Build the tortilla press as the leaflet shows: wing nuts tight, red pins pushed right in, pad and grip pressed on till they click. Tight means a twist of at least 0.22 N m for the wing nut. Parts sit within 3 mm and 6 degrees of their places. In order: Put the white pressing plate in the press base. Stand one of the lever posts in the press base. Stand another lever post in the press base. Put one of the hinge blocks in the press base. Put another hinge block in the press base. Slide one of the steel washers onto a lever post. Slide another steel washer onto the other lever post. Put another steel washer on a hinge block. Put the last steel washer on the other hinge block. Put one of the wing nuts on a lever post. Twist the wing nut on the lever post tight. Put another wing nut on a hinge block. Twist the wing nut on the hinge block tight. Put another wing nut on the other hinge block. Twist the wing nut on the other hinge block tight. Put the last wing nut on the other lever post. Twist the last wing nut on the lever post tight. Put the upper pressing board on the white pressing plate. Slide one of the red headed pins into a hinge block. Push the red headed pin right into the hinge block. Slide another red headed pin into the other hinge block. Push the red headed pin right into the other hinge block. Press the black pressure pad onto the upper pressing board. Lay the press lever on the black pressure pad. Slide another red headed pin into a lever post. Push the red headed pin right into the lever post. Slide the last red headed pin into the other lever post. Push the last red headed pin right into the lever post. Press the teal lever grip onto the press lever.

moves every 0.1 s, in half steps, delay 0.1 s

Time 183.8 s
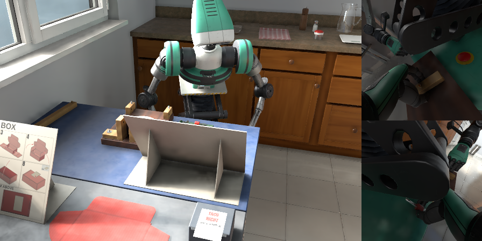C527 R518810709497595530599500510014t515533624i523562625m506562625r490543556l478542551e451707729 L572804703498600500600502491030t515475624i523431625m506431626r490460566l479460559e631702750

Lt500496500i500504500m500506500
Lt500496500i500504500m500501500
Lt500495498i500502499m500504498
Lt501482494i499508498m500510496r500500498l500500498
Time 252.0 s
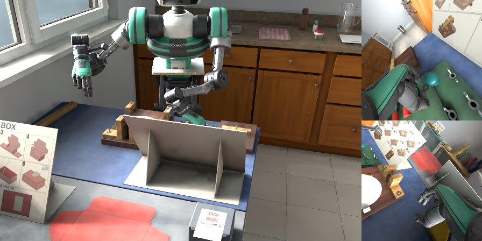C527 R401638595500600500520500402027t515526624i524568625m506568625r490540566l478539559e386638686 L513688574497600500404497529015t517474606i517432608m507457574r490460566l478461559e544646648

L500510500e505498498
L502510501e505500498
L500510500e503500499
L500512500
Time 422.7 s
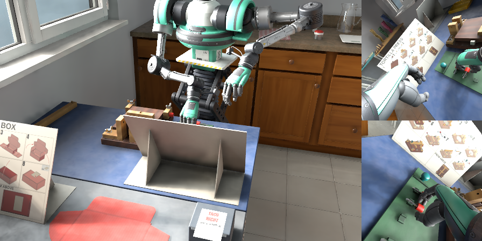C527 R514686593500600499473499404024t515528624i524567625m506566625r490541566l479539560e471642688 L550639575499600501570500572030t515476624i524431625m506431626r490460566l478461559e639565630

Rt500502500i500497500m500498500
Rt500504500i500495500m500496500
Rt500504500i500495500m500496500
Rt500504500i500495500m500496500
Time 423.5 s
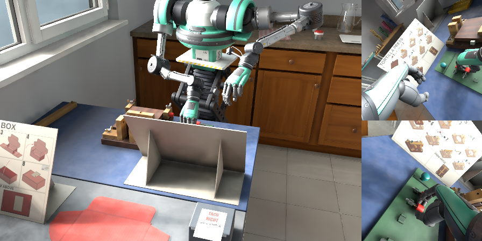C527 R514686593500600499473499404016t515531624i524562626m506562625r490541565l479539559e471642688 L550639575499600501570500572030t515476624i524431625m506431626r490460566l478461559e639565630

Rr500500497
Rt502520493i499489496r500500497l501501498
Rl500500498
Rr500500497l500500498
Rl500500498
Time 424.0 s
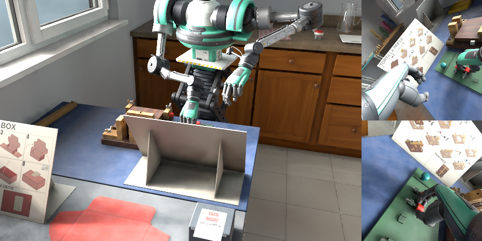C527 R514686593500600499473499404015t515532624i524561625m506561625r491540561l479540555e471642688 L550639575499600501570500572030t515476624i524431625m506431626r490460566l478461559e639565630

R500496500r500500497l500501498
R499476502
R494450504r499501498l500501498
R476426513
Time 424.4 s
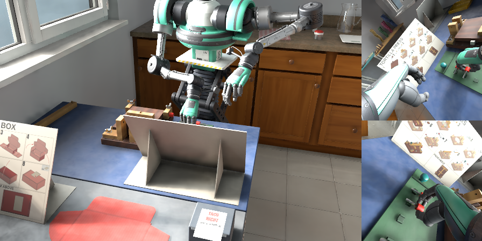C527 R513681594500600499473499404014t515532624i524561625m506561625r490541558l479541553e471642688 L550639575499600501570500572030t515476624i524431625m506431626r490460566l478461559e639565630

R454414522e459494507
R428426536r500501499l500501499e442496522
R410446547e433498540
R399466552e430500556
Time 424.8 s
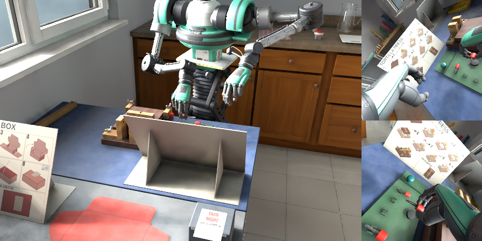C527 R499666601500600499473499404014t515532624i524561625m506561625r490542557l478542551e459641693 L550639575499600501570500572030t515476624i524431625m506431626r490460566l478461559e639565630

R394478554r500501499e429496564
R392488556e431490571
R392492556e433484576
R392494556502502501500e436476580
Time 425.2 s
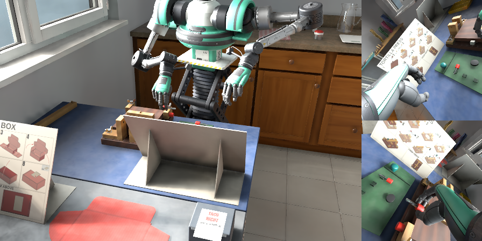C527 R477662612500600499473499404014t515532624i524561625m506561625r490543556l478542551e444639709 L550639575499600501570500572030t515476624i524431625m506431626r490460566l478461559e639565630

R394494556
R394494556
R392494556 L502500501
R392494554
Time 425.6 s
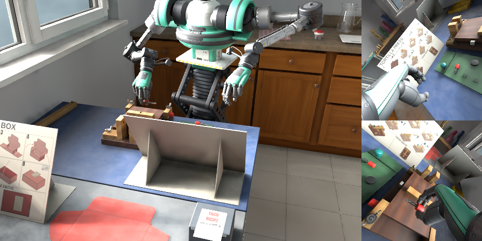C527 R453661624500600499472499404014t515532624i524561625m506561625r490543556l478542551e432631727 L550639575499600501570500572030t515476624i524431625m506431626r490460566l478461559e639565630

R394496554
R394506554
R397520553
R409542549500502500500
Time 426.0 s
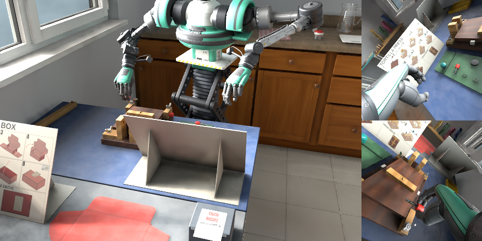C527 R431663635500600500472500404014t515532624i524561625m506561625r490543556l478542551e424618744 L550639575499600501570500572030t515476624i524431625m506431626r490460566l478461559e640565630

R425560540
R454562524
R477554511
R494536504
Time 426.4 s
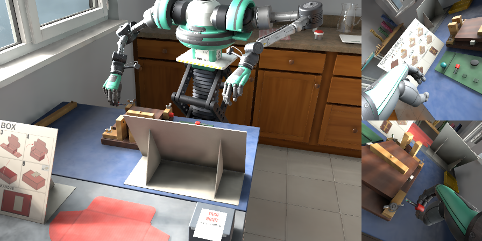C527 R420675641500600499471500404014t515532624i524561625m506561625r490543556l478542551e424614749 L550639575499600501570500572030t515476624i524431625m506431626r490460566l478461559e640565631

R497518501
R500506500
R500502500
hold
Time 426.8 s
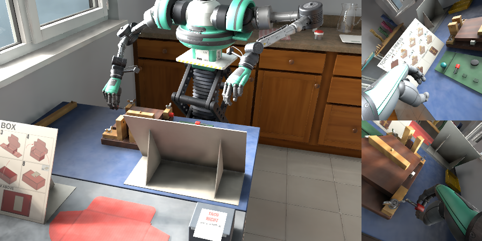C527 R419678641500600499471499404014t515532624i524561625m506561625r490543556l478542551e425615749 L550639575499600501570500572030t515476624i524431625m506431626r490460566l478461559e640565630

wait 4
R503498499
R505498498
R507500498
R507500498
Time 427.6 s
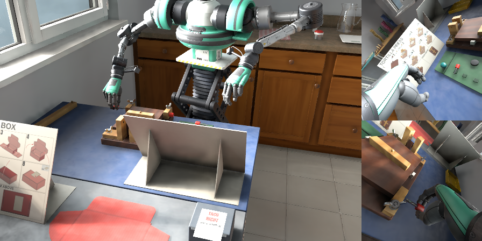C527 R420677641500600499471499404014t515532624i524561625m506561625r490543556l478542551e425616749 L550639575499600501570500572030t515476624i524431625m506431626r490460566l478461559e640565630

R507500498
hold
R504500499
R507498498
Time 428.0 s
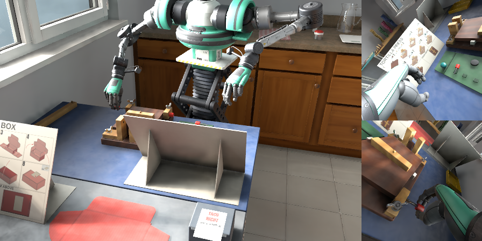C527 R421678641500600499471499404014t515532624i524561625m506561625r490543556l478542551e425616748 L550639575499600501570500572030t515476624i524431625m506431626r490460566l478461559e639565630

R507498498
R505500498
R507500498
R507500498
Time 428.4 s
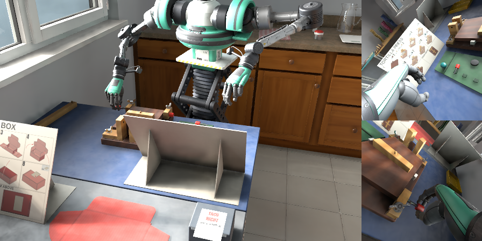C527 R423678640500600499471499404014t515532624i524561625m506561625r490543556l478542551e426617748 L550639575499600501570500572030t515476624i524431625m506431626r490460566l478461559e640565630

R509498499
R510498497
R510500497
R510500497
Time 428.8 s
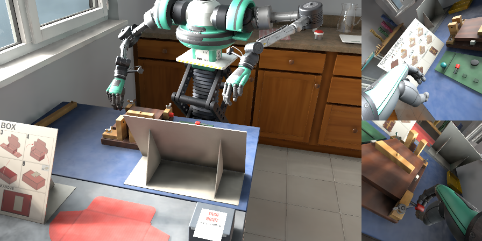C527 R425677640500600499471499404014t515532624i524561625m506561625r490543556l478542551e426618748 L550639575499600501570500572030t515476624i524431625m506431626r490460566l478461559e640565630

R509500499
R510500497
R510500497
R511498498
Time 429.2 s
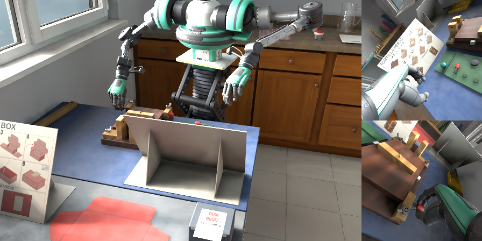C527 R427678639500600499471499404014t515532624i524561625m506561625r490543556l478542551e427619747 L550639575499600501570500572030t515476624i524431625m506431626r490460566l478461559e640565630

R511498498
R510500497
hold
hold
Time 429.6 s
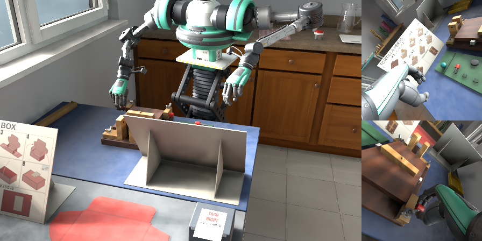C527 R428678638500600499471499404014t515532624i524561625m506561625r490543556l478542551e427620747 L550639575499600501570500572030t515476624i524431625m506431626r490460566l478461559e640565630

hold
Rt501511497i499494498m500496498
Rt501500500i500499500m500499500
Rt500499500i500501500m500501500
Rt500499500i500502500m500502500
Rt500499500i500502500m500502500
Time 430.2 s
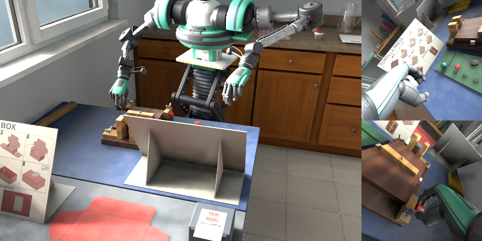C527 R428677638500600499471499404019t515529624i524563625m506563625r490543556l478542551e427620747 L550639575499600501570500572030t515476624i524431625m506431626r490460566l478461559e640565630

Rt500498500i500503500m500503500
Rt500495500i500506500m500505500r500500503l501498502
Rr500499504l500499503
Rr500497504l500498505
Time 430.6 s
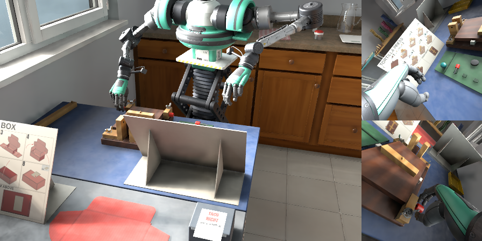C527 R428677638500600499471499404028t515525624i524568625m506568625r490542559l478541553e427620747 L550639575499600501570500572030t515476624i524431625m506431626r490460566l478461559e640565630

Ri499501500m500501500r500498505l500499504
R492500504r500500504
R476500509r500501503l500500502
R467500503r500500502
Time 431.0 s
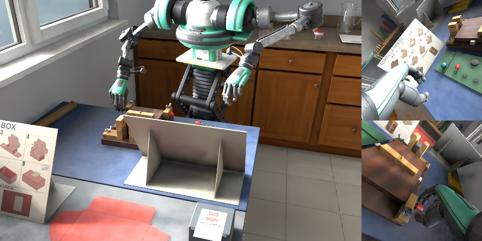C527 R426677639500600499471499404030t515524624i523569625m506569625r490541564l478540557e427619747 L550639575499600501570500572030t515476624i524431625m506431626r490460566l478461559e640565630

R470500490r500500502l500500502
R479500480l501500501
R493500477r500500501l501500501
R503500480
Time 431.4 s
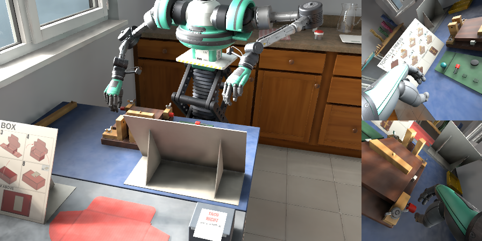C527 R422678636500600500471500404030t515524624i523569625m506569625r490541566l479540559e426620744 L550639575499600501570500572030t515476624i524431625m506431626r490460566l478461559e640565630

R508500488l500499501
R513498494
R516500497
R514500496
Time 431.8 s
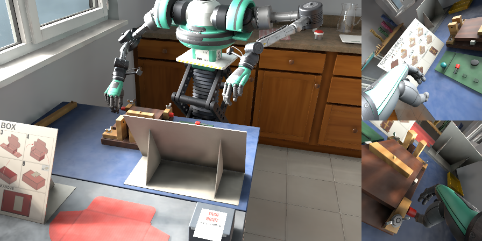C527 R424678634500600499471499404030t515524624i523569625m506569625r490540566l478539560e427622742 L550639575499600501570500572030t515476624i524431625m506431626r490460566l478461559e640565630

R512500496
hold
R504500499
Rt503501500
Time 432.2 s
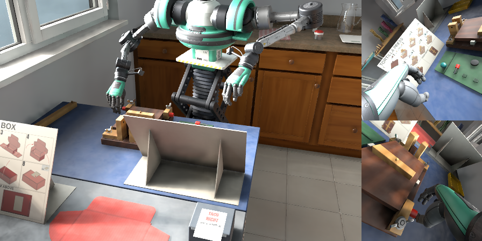C527 R425678633500600499471499404030t513524624i523569625m506569625r490540566l478539560e428623742 L550639575499600501570500572030t515476624i524431625m506431626r490460566l478461559e639565630

hold
Rt504501500
R497500501
R492500504t505501500
R493486502
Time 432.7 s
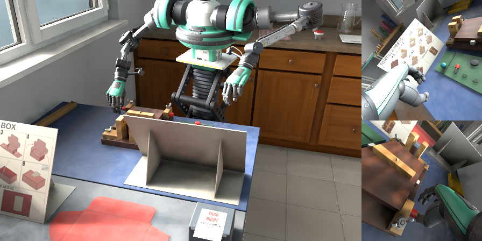C527 R425678634500600499471499404030t514524624i523569625m506569625r490540566l478539560e427623742 L550639575499600501570500572030t515476624i524431625m506431626r490460566l478461559e640565630

R498460499
R518438491t502495500i500505500m500506500
R545424480t500494500
R573430466t498496500
